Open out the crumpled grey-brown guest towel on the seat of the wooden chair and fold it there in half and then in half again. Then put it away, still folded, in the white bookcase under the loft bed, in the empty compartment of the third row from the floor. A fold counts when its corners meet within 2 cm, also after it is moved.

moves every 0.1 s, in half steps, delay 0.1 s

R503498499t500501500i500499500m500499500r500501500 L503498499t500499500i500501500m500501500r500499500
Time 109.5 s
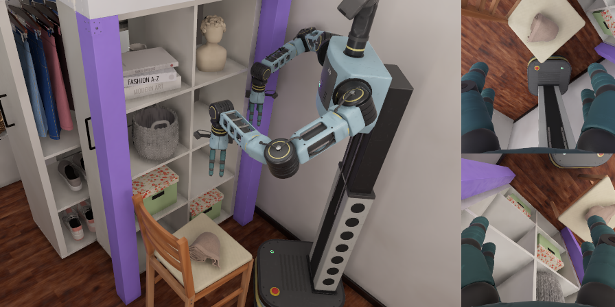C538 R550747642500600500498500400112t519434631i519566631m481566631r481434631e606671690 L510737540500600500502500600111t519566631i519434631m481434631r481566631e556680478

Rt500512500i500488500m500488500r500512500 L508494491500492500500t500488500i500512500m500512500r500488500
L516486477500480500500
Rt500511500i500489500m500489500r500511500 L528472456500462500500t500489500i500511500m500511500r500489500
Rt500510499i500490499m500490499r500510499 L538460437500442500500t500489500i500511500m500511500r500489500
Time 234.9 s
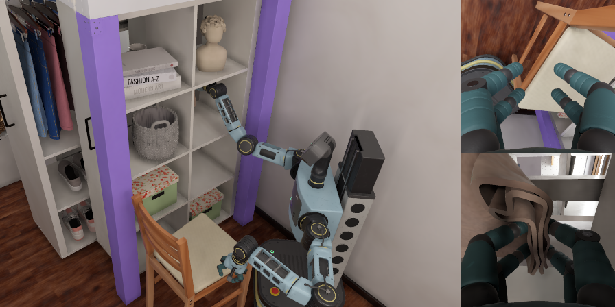C538 R468749727430508571495400506005t518486628i519507630m481507633r481486629e549795650 L530837490481596519409476534034t518526631i519475631m481475631r481525631e604794438

R503498499
hold
hold
hold
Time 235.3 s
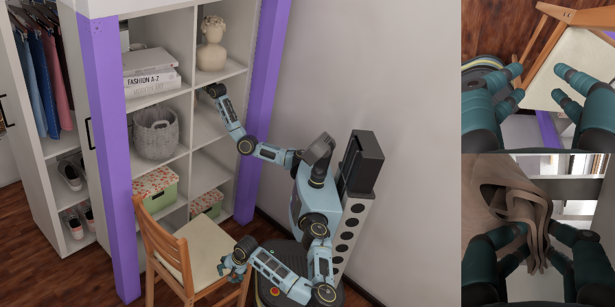C538 R468749727431507572495400505005t518486628i519507630m481507633r481486629e549796650 L530837490481596519409476534034t518526631i519475631m481475631r481525631e604794438

hold
hold
hold
R507508495498500499500
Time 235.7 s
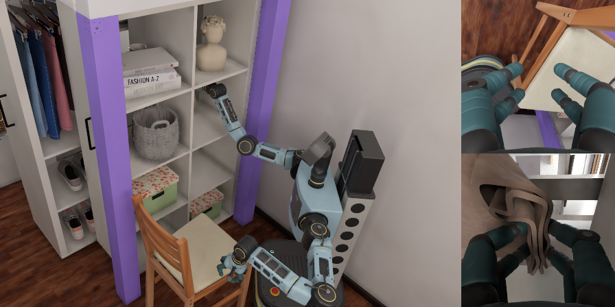C538 R468749727431507572495400505005t518486628i519507630m481507633r481486629e549796650 L530837490481596519409476534034t518526631i519475631m481475631r481525631e604794438

R513520489497500498500
R522538478493500496500
R531552470491500492500
R541562461488500489500
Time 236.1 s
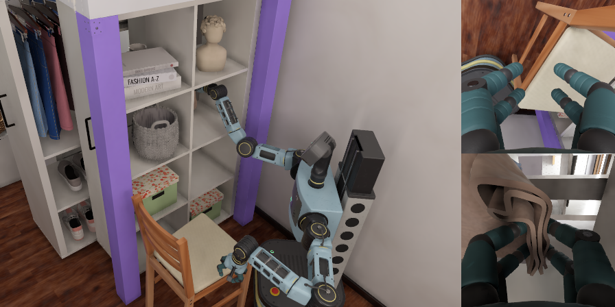C538 R470751726431509572494400506005t518486628i519507630m481507633r481486629e548799649 L530837490481596519409476534034t518526631i519475631m481475631r481525631e604794438

R548566452485500487500
R553568447483500486500
R555568444481502485500
R557570445482502483500
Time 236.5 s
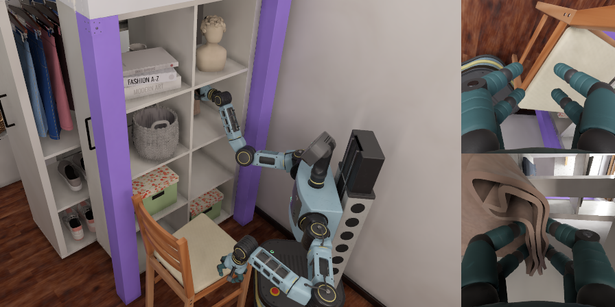C538 R477762719431518570488402513005t518486628i519507629m481507632r481486629e548810644 L530837490481596519409476534034t518526631i519475631m481475631r481525631e604794438

R557570445480502482500
R556570447480500482500
R554568446480500482500
R554568446479500481500r500531482
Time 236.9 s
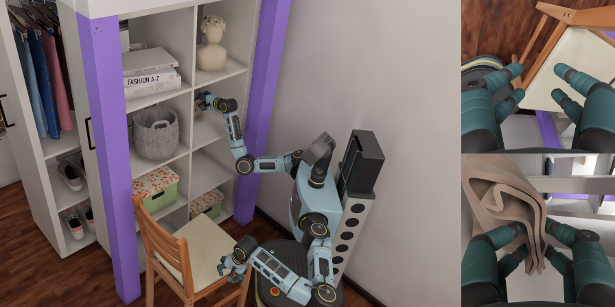C538 R485773710434531568479405522005t518486628i519507629m481507632r481486630e549818638 L530837490481596519409476534034t518526631i519475631m481475631r481525631e604794438

R553566447479502481500
R553566447477502480500
R552564449478502478500
R551562451478500478500
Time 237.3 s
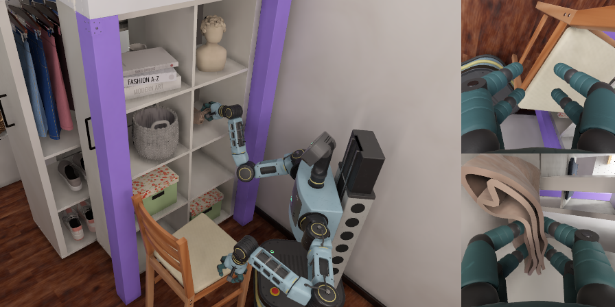C538 R495785700438546564469411533005t518485629i519506629m481507632r481485630e551825631 L530837490481596519409476534034t518526631i519475631m481475631r481525631e604794438

R547558453480500479500i500471480
R542552459480500482500
R534544464483502486500
R529534473486502488500t501519491
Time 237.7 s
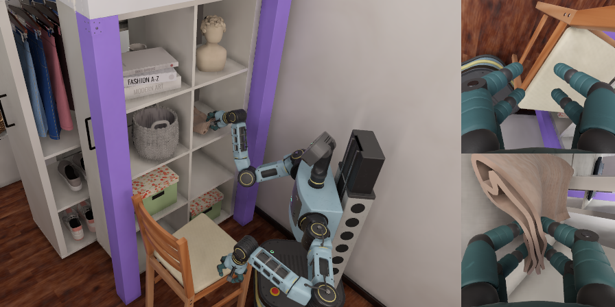C538 R502794692443558558460418542004t518485629i519506629m481506632r481485630e553829627 L530837490481596519409476534034t518526631i519475631m481475631r481525631e604794438

R521526480490500490500
R514516487492500493500
R507508495
hold
